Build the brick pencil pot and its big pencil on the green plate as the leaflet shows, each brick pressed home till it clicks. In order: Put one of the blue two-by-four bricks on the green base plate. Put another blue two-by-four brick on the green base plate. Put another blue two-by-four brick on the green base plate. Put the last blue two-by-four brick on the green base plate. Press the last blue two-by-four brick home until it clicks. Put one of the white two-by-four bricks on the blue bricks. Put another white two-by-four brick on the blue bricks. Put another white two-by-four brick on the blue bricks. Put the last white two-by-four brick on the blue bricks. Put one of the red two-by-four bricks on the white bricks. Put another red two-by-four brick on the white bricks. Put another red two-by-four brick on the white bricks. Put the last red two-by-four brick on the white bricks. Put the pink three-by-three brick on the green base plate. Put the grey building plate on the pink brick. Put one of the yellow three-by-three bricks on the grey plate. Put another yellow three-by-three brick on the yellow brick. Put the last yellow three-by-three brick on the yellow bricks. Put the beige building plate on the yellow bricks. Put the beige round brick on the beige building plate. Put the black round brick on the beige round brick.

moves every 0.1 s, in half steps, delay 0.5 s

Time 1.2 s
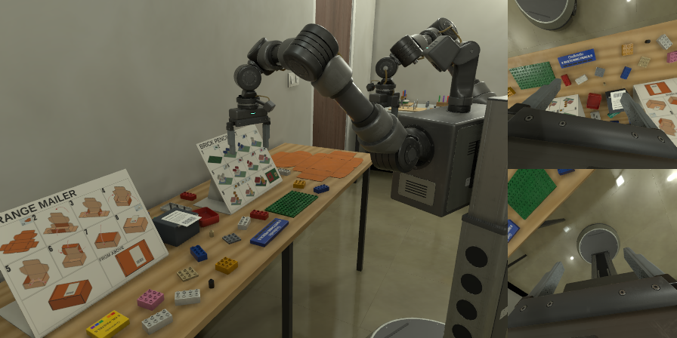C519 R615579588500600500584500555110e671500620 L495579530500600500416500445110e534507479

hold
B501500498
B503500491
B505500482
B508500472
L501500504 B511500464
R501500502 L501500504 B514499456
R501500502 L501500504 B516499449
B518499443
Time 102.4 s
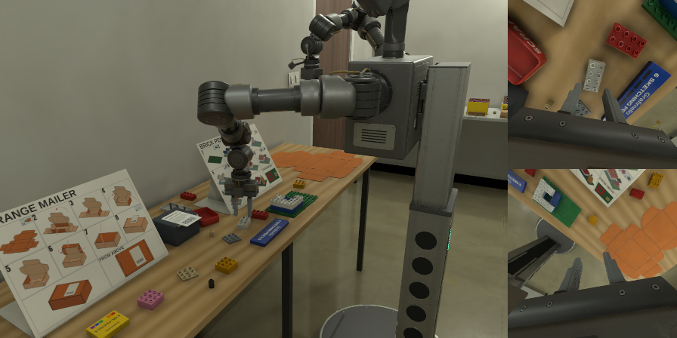C519 R559560651500600500465500594039e613477680 L487646554500600500597500477039e474539507

hold
hold
hold
hold
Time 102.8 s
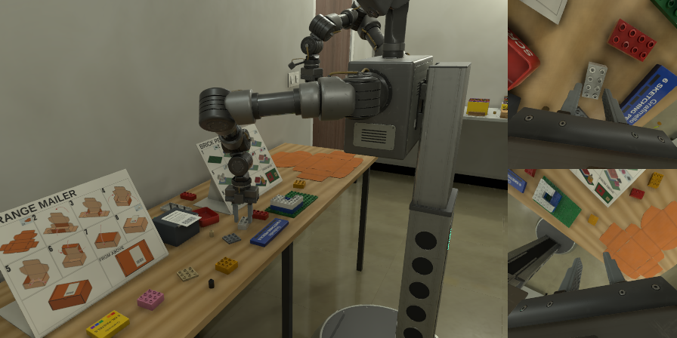C519 R559560651500600500465500594039e613477680 L487655554500600500597500477039e475545509

L500498500500500500461
hold
hold
hold
L500488500
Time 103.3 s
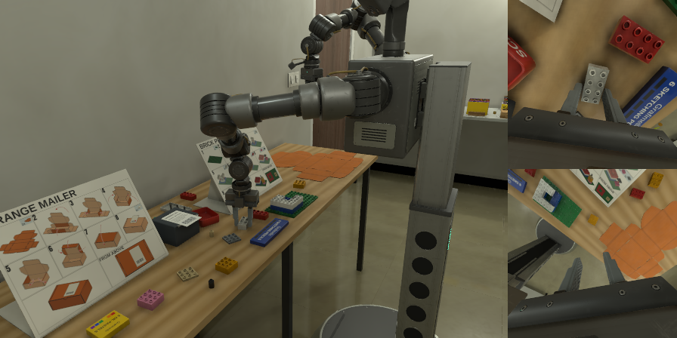C519 R559560651500600500465500594039e613476680 L487655554500600500597500477039e475547508

L500468500
L500444500500494500500
L500428500500482500500
L503424503500472500500
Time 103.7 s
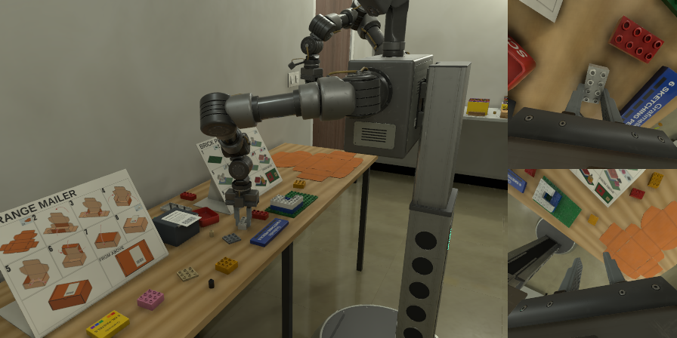C519 R559560651500600500465500594039e613476680 L487655554500600500597500477030e475547508

L512428511500466500500
L525446525500462500500
L543472544500462500500
L556492555498462500500
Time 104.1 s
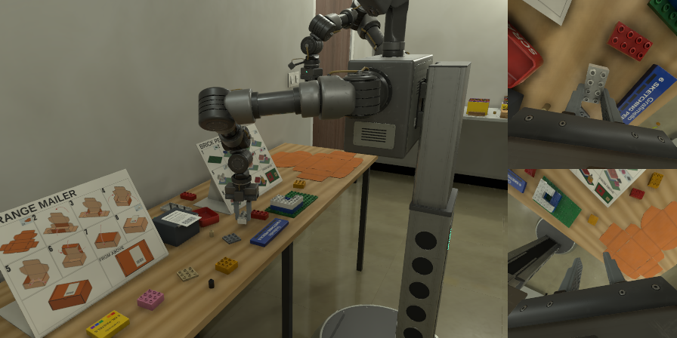C519 R559560651500600500465500594039e613476680 L487644554500600500599500485030e474540506

L561500561498462500500e512508582
L561504561500462500500e516508582
L561504561502462500500e520516577
L560506558502460500500e521518571
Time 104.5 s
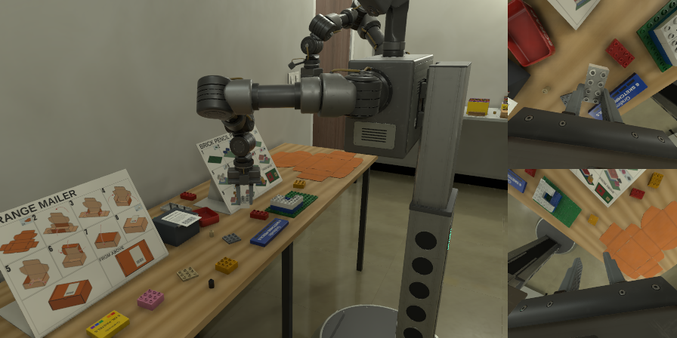C519 R559560651500600500465500594039e613476680 L492635559500600501600500508030e474535509

L560506558500462500500
L561508561500462500500
L559508560500462500500
L560510558500462500500
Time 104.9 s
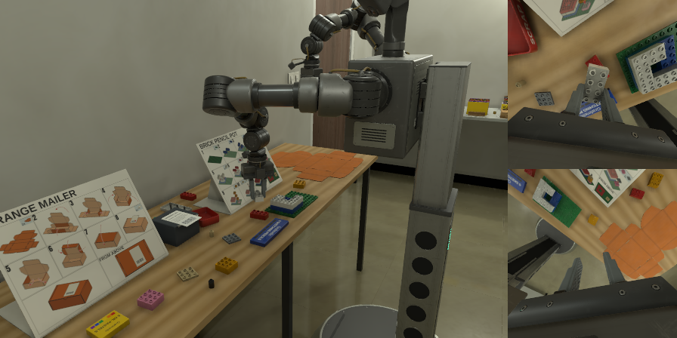C519 R559560651500600500465500594039e613476680 L504635571500600500594500534030e477537525

L560512558500462500500
L556512555502462500500
L554514555502464500500e544518563
L545514544500470500500e541498558
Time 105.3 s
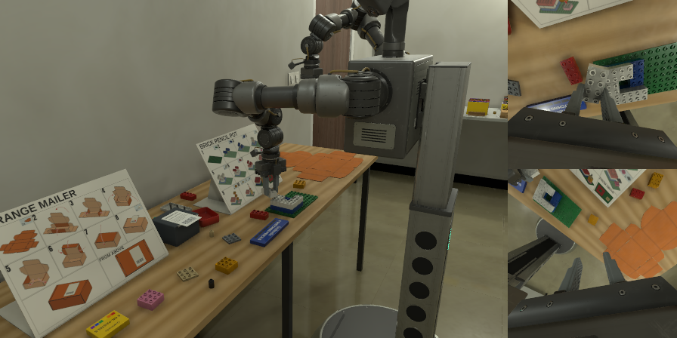C519 R559560651500600500465500594039e613476680 L518637585500600500580500560030e483541540

L533516533500478500500e534494546
L520512519500486500500
L508504508
hold
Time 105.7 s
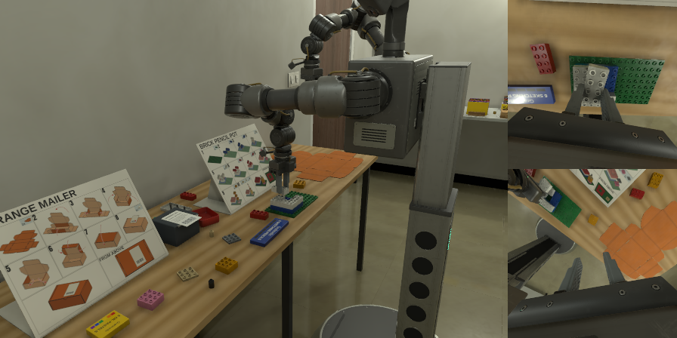C519 R559560651500600500465500594039e613476680 L528639595500600500564500577030e492545553

hold
L500500500
L500502500500498500500
L500514500
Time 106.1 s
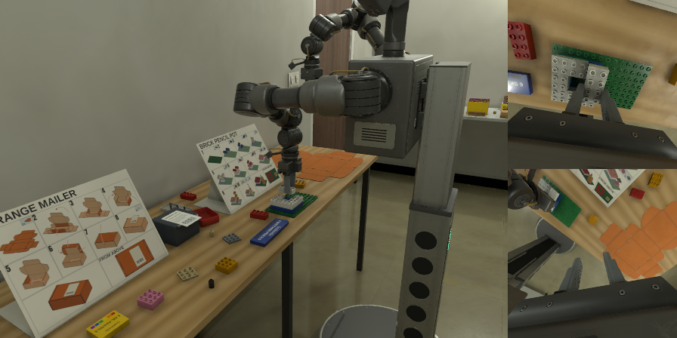C519 R559560651500600500465500594039e613476680 L533642599500600500555501584030e496545560

L499524498
L501528496
L501524494
L501516496
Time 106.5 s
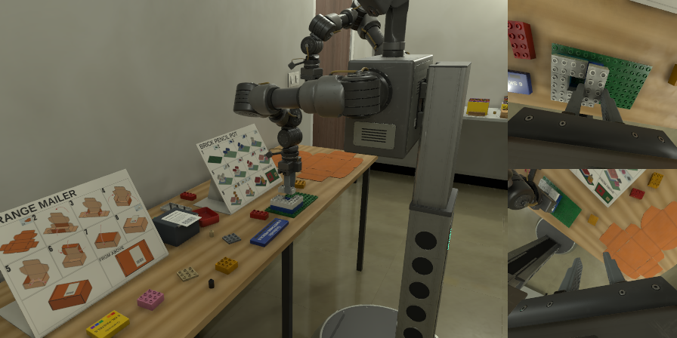C519 R559560651500600500465500594039e613476680 L533642599500600500554500584030e496545560

L500510498
L500510500
L500508500
L500506500
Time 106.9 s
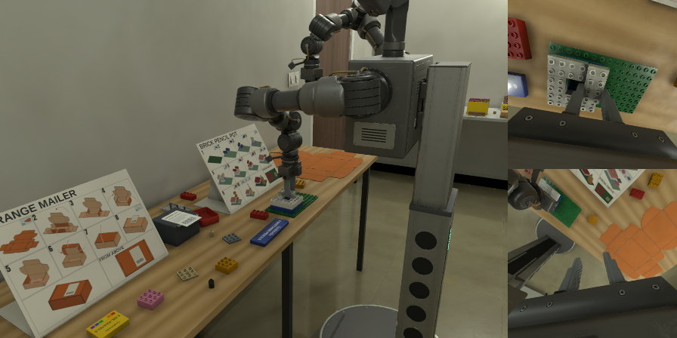C519 R559560651500600500465500594039e613476680 L533647599500600500554500584030e497549559

hold
hold
L500506500500500500511
hold
